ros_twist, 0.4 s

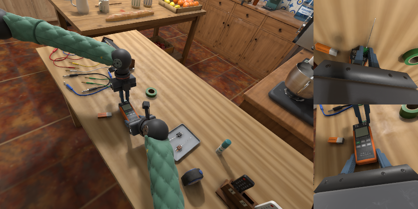R 798 -64 20, 19 74 -64, 97 -24 0, 58. L 843 59 23, -5 -21 -98, 97 -24 0, 15. Camera 493 -381 622, 56 39 -73, 70 -70 16

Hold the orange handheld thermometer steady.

right_twist: {linear: {x: 0.000, y: 0.000, z: 0.000}, angular: {x: 0.00, y: 0.00, z: 0.00}}
right_gripper: {position: 0.048}
left_twist: {linear: {x: 0.003, y: 0.018, z: 0.000}, angular: {x: 0.01, y: 0.01, z: 0.00}}
left_gripper: {position: 0.000}
